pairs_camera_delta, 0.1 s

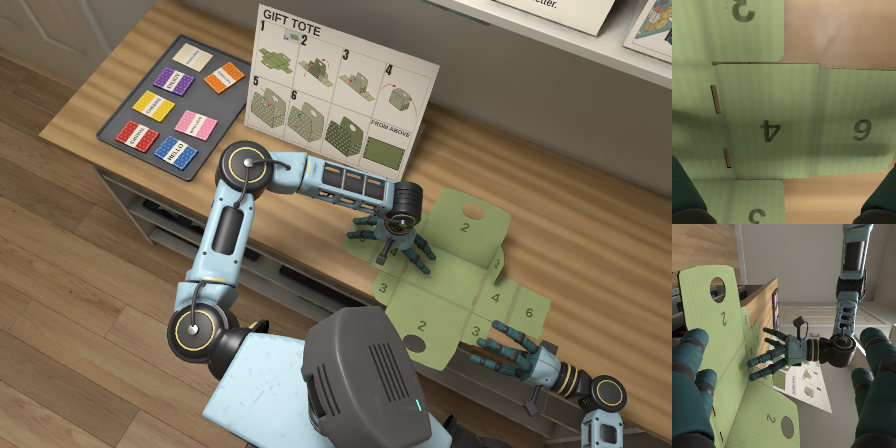R 292 230 1032, -89 -40 22, -2 -44 -90, 112, tips 19 -66 131, 19 66 131, -19 66 131, -19 -66 131. L 122 54 1208, -3 41 91, -89 -42 16, 112, tips 19 91 115, 19 -93 114, -19 -92 115, -19 94 113. Base. Camera 1929, 1 -42 -91

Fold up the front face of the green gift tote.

R: position x=-20 y=+44 z=+7 rotation rx=+0.4 ry=-0.7 rz=-0.8 thumb thumb_x=-1 thumb_y=+0 thumb_z=+0 index index_x=+0 index_y=-1 index_z=+1 middle middle_x=+0 middle_y=-1 middle_z=+1 ring ring_x=+0 ring_y=+1 ring_z=+0 | L: position x=+8 y=-13 z=+15 rotation rx=+0.3 ry=-0.5 rz=-0.5 thumb thumb_x=+0 thumb_y=+3 thumb_z=-3 index index_x=+0 index_y=-1 index_z=-1 middle middle_x=+0 middle_y=-3 middle_z=-2 ring ring_x=+0 ring_y=+2 ring_z=-1 | base forward=+0 left=+0 turn_left=+0.0
